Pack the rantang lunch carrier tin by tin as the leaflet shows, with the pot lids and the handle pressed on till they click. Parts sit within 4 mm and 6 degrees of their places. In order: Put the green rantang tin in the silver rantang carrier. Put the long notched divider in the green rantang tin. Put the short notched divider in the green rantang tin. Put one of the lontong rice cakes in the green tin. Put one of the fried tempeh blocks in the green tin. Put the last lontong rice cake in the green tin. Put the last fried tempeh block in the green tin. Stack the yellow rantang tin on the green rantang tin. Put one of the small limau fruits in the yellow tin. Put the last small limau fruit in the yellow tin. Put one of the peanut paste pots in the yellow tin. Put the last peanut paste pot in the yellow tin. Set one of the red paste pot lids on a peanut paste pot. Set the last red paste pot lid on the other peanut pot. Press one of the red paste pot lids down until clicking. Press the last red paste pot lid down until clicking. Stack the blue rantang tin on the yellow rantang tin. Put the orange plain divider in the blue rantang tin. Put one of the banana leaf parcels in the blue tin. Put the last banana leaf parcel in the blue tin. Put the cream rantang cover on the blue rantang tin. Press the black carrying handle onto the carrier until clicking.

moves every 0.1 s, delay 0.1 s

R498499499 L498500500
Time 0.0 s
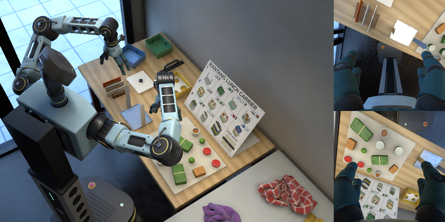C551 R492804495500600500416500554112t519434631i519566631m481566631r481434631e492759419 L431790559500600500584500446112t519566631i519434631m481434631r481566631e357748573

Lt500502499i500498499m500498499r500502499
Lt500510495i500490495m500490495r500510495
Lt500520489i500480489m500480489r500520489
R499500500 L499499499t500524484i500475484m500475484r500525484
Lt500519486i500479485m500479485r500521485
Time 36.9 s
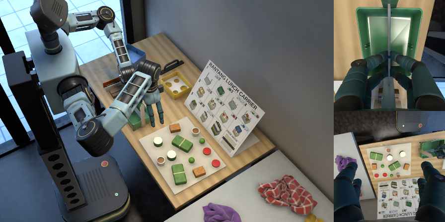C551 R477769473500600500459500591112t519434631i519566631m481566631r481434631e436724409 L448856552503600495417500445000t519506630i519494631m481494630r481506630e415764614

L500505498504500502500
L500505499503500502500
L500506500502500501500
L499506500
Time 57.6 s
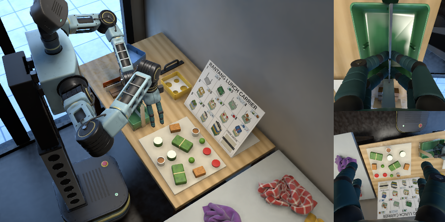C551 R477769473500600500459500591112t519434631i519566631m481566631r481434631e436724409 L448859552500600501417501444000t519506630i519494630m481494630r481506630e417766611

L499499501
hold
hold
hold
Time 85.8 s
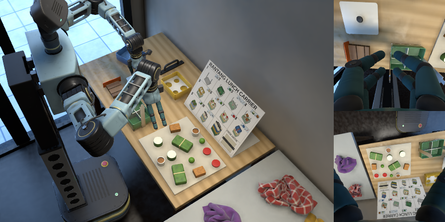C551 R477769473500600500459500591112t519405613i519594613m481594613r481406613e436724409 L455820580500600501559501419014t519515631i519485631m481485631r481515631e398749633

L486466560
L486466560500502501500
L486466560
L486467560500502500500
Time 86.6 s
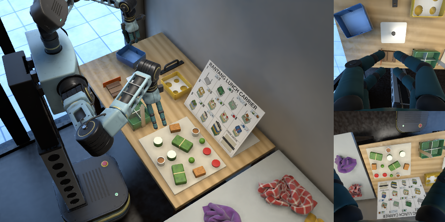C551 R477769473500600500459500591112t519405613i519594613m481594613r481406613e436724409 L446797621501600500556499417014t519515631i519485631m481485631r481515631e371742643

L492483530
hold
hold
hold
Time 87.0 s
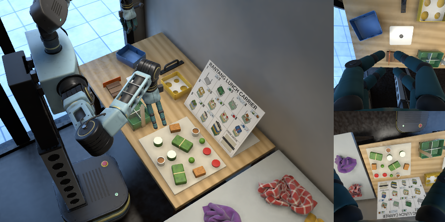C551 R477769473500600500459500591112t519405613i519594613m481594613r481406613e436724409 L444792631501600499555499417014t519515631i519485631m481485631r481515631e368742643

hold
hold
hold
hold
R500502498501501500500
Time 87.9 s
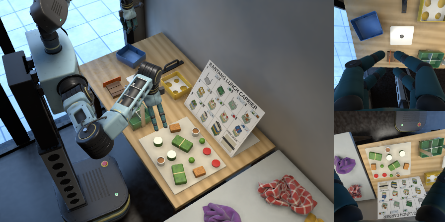C551 R479773472499600504461496592112t519405613i519594613m481594613r481406613e436728407 L444792631500600500556500417014t519515631i519485631m481485631r481515631e368742643

R508532500507501502500e505530494
R508538505507499503500e510535497
R507542513507497503500e515538500
R504546521506494502500e521540505
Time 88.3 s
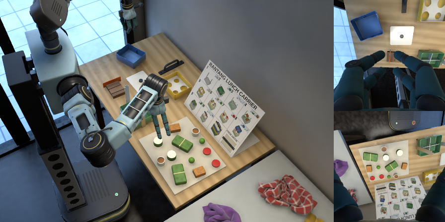C551 R482785474495599512461487591112t519405613i519594613m481594613r481406613e439739406 L444792630500600500556500417014t519515631i519485631m481485631r481515631e368742643

R502547529505491501500e524540509
R498547535503487500500e528540515
R495544538501485499500e530533520
R493541539499482498500e533520525
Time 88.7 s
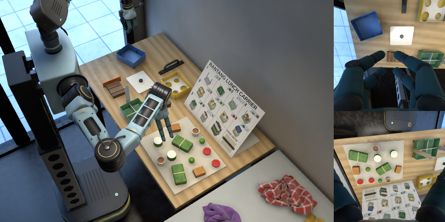C551 R482801484491598516450482585112t519405613i519594613m481594613r481406613e448752410 L444792630500600500556500417014t519515631i519485631m481485631r481515631e368741643

R492537537497481496500e532510526
R492533533495481494500e531502527
R492529526494482494500e527501526
R494524520494484493500e523498524
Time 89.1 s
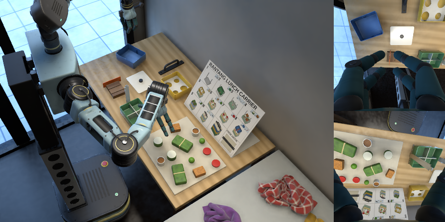C551 R480814496493599509431489572112t519405613i519594613m481594613r481406613e458755419 L444792631500600500556500417014t519515631i519485631m481485631r481515631e368742643

R496519513494486494500e519495521
R497515508495488494500e515493518
R498510504496491496500e511493514
R499505502497495497500
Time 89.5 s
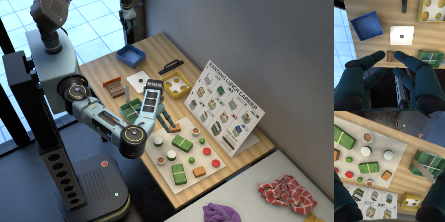C551 R479820500499600501421498561112t519405613i519594613m481594613r481406613e464753425 L444792631500600500556500417014t519515631i519485631m481485631r481515631e368742643

hold
hold
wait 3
R498500499
hold
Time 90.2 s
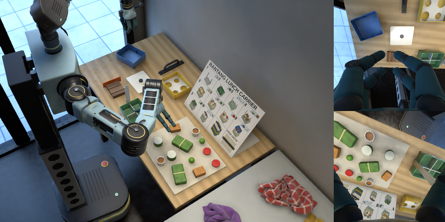C551 R479820500500600500420500560112t519405613i519594613m481594613r481406613e464752426 L444792631500600500556500417014t519515631i519485631m481485631r481515631e368742643

hold
hold
R499514499t500503502i500497502m500498502r500502502
R499530499t500514508i500487508m500487508r500513508
R499548499t500513508i500487508
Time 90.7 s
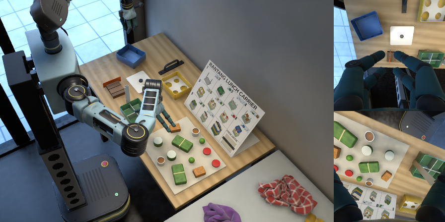C551 R479823500500600500420500560112t519407614i519593614m481594614r481406614e464754427 L444792631500600500556500417014t519515631i519485631m481485631r481515631e368742643

R499558499t500513508i500489507m500489506
R499563499t500513508i500489507m500490505r500510505
R498564499t500512508i500489507m500489507r500511507
R498559499t500511507i500488507m500488508r500512507e505520515
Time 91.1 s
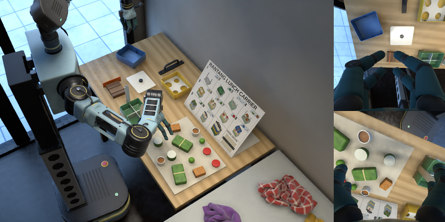C551 R479842500499600499420500560112t519425625i519579624m481579623r481420622e466761431 L444792631500600500556500417014t519515631i519485631m481485631r481515631e368742643

R499550499t500510504i500487506m500489507r500511507
R499532499501500499500t500511502i500488504m500488505r500511505
Rt500510501i500489503m500488503r500510503
Rt500513500i500487501m500489501r500510501
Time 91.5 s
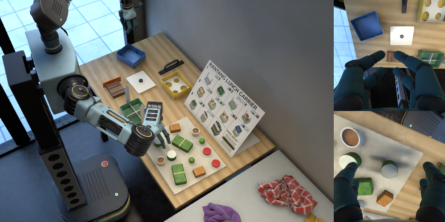C551 R479858500499600500420500560110t519439631i519565630m481566630r481433630e467766434 L444792631500600500556500417014t519515631i519485631m481485631r481515631e368742643

Rt500512500i500487500m500487500r500514500
Rt500512500i500488500m500488500r500513500
Rt500512500i500488500m500488500r500513500
R500500499500499500500t500505500i500488500m500488500r500513500
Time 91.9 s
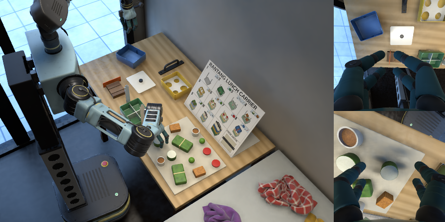C551 R479858500500600500420500560082t519453631i519551631m481552631r481448631e467766434 L444792631500600500556500417014t519515631i519485631m481485631r481515631e368742643

R500502499500494500500t500505500i500490500m500489500r500512500
R501505499500489500500t500503500i500495500m500495500r500506500
R501507499500484500500i500497500m500495500r500504500
R502510499500483500500t500509499i500486499m500487499r500514499
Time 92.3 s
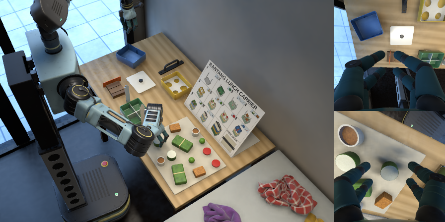C551 R480859500500600500415500553065t519459631i519541631m481542631r481459631e467766435 L444792631500600500556500417014t519515631i519485631m481485631r481515631e368742643

R502514499500485500500t500501500i500498500m500498500r500502500
R502518499500488500500
R500518499
R499515499
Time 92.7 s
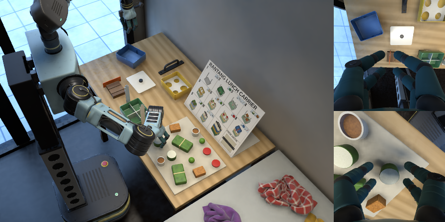C551 R480865500499600500407499538059t519462631i519537631m481538631r481463631e468768437 L444792631500600500556500417014t519515631i519485631m481485631r481515631e368742643

R499509499m500501500
R499504499i500501500
hold
hold
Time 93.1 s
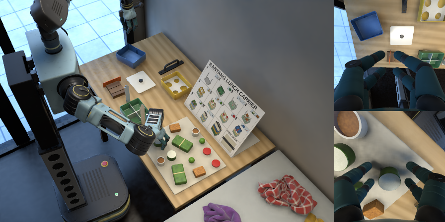C551 R480868500499600500407500537061t519461631i519538631m481539631r481461631e468770438 L444792631500600500556500417014t519515631i519485631m481485631r481515631e368742643

hold
Rt500506500i500494500m500494500r500506500
Rt500512500i500488500m500488500r500512500
Rt500512500i500488500m500488500r500512500
Rt500503500i500495500m500495500r500505500
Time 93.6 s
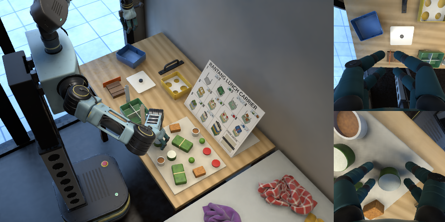C551 R480868499500600500407500537048t519468631i519532631m481533631r481468631e468770438 L444792631500600500556500417014t519515631i519485631m481485631r481515631e368742643

Rt500506499i500489498m500489498r500511498
Rt500510497i500484495m500482495r500518495
Rt500512496i500481494m500479494r500521494
Rt500508497
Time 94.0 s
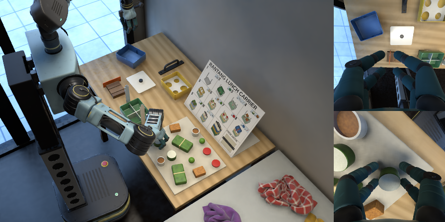C551 R480868499499600500407500537025t519478630i519519629m481528631r481472631e468770438 L444792631500600500556500417014t519515631i519485631m481485631r481515631e368742643

R499497500t500494502i500510503m500498500r500502500
R498486501r500502501
R494472503m500498501
R480461509501501499500m500497500
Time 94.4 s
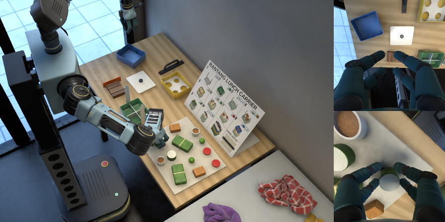C551 R480866500500600500407500537030t519476630i519522630m481528631r481472631e467768436 L444792631500600500556500417014t519515631i519485631m481485631r481515631e368742643

R466458516500503500500r500503500e503486497
R452461523500504500500m500496499
R445466527500504500500r500504499
R442472531500504500500m500496499
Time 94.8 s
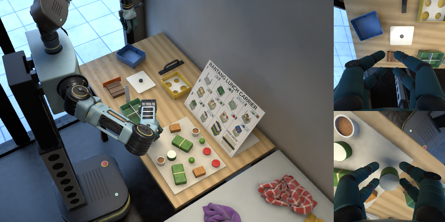C551 R469852505500600500408500540035t519474631i519526631m481528631r481472632e468765436 L444792631500600500556500417014t519515631i519485631m481485631r481515631e368742643

R441475533500504501500m500496499r500505499
R443478537500504501500m500495499
R446480542r500505499e513513554
R456485550e511513564
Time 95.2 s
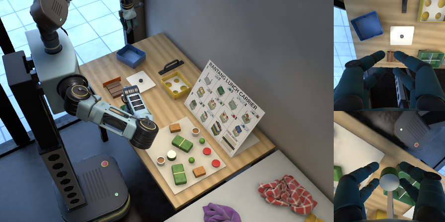C551 R449844517500600500410500544036t519474631i519526631m481528631r481472632e472769450 L444792631500600500556500417014t519515631i519485631m481485631r481515631e368742643

R466492557500497501500
R480505562500494501500m500494499r500506498
R491517561501492501500
R498529546501493500500
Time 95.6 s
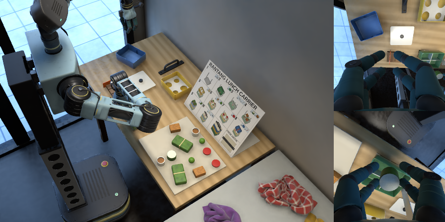C551 R439842537500600499409500541036t519474631i519526631m481528631r481473631e473774473 L444792631500600500556500417014t519515631i519485631m481485631r481515631e368742643

R501535528r500506499
R501528512m500493499
hold
Rr500506499
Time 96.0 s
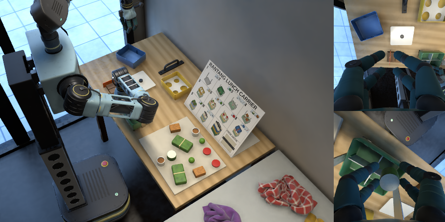C551 R438852547500600499407500537036t519474631i519526631m481527631r481473631e470779480 L444792631500600500556500417014t519515631i519485631m481485631r481515631e368742643

R501501498501499500500m500493499
Rr500507499
hold
hold
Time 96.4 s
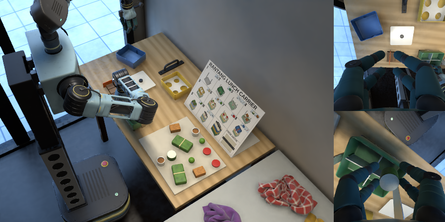C551 R439853547500600500407500536036t519474631i519526631m481527631r481473631e470779480 L444792631500600500556500417014t519515631i519485631m481485631r481515631e368742643

Rm500493498
hold
hold
R500499498
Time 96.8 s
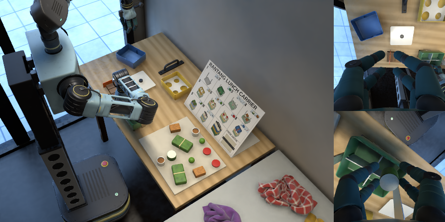C551 R439853547500600500407500536036t519474631i519526631m481526631r481473631e470779480 L444792631500600500556500417014t519515631i519485631m481485631r481515631e368742643

Rr500507498
hold
Rr500508498
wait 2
R500507499
